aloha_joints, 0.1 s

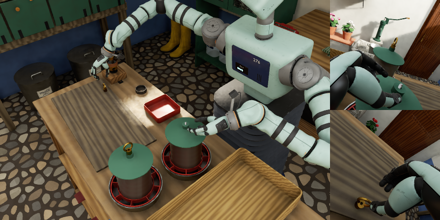R joints 72 102 -81 91 96 -44 46, 516 -554 103, 0 1 -100, 95 -32 -1, 30, tips 13 18 104, 18 61 105, 3 61 105. L joints 50 63 -37 137 43 -62 148, 488 78 222, 28 -88 -38, -95 -31 0, 24, tips 12 -14 105, 13 -64 105, 5 -36 62. Torso joints 219. Base. Camera 976 597 936, -43 -60 -67, -78 62 -5
[0.875, 1.105, -0.647, 2.384, 0.756, -1.082, 2.587, 0.29, 0.012, -0.014, 0.105, 0.013, -0.064, 0.105, 0.005, -0.036, 0.062, 1.263, 1.777, -1.414, 1.583, 1.677, -0.775, 0.805, 0.37, 0.013, 0.018, 0.104, 0.018, 0.061, 0.105, 0.003, 0.061, 0.105, 0.219, 0.000, 0.000, 0.000]

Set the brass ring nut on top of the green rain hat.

[0.871, 1.104, -0.648, 2.382, 0.752, -1.079, 2.585, 0.29, 0.012, -0.014, 0.105, 0.013, -0.064, 0.105, 0.005, -0.036, 0.063, 1.250, 1.754, -1.452, 1.558, 1.627, -0.717, 0.820, 0.37, 0.013, 0.018, 0.104, 0.018, 0.061, 0.105, 0.003, 0.060, 0.105, 0.220, 0.000, 0.000, 0.000]
